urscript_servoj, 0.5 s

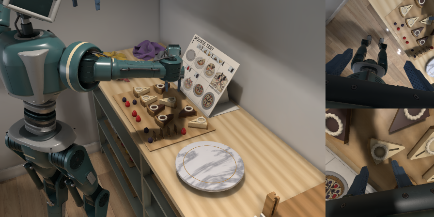R joints 77 53 -88 77 -96 80 0, 521 -361 94, -1 0 -100, -41 91 1, 50. L joints 150 5 -109 75 -30 98 -117, 352 -18 520, 0 0 -100, 0 -100 0, 110. Torso joints 487. Base. Camera -751 -914 928, 74 36 -57, 43 -90 0
servoj([1.3413, 0.9304, -1.5393, 1.3518, -1.6670, 1.3998, 0.0047]) # right
rq_move(140) # right
servoj([2.6249, 0.0950, -1.9106, 1.3087, -0.5208, 1.7118, -2.0422]) # left
rq_move(0) # left
set_torso([0.487])
set_base([0.000, 0.000, 0.0000])

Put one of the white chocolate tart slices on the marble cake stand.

servoj([1.3250, 0.9461, -1.5433, 1.3742, -1.6744, 1.3851, 0.0621]) # right
